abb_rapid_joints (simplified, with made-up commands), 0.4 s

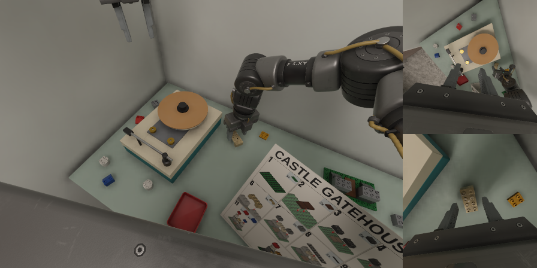R joints 93 -3 -121 75 -60 11 -47, 546 -24 41, 0 0 -100, 61 -80 0, 55. L joints 142 24 -129 95 -73 45 2, 520 261 404, 0 0 -100, 52 -85 0, 42. Torso joints 742. Base. Camera 120 17 627, 56 13 -82, 23 -97 0
T_ROB_R: MoveAbsJ [93.4,-3.3,-121.5,75.5,-59.9,10.7,-46.5], v10, fine, tool0;
T_ROB_R: g_MoveTo 55.3;
T_ROB_L: MoveAbsJ [141.8,24.5,-129.5,95.3,-73.1,44.6,2.5], v10, fine, tool0;
T_ROB_L: g_MoveTo 42.3;
Set_torso [742.4];
Set_base [0.0,0.0,0.0];

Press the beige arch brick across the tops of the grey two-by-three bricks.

T_ROB_R: MoveAbsJ [91.7,-4.2,-123.7,73.5,-57.6,10.5,-46.5], v60, fine, tool0;
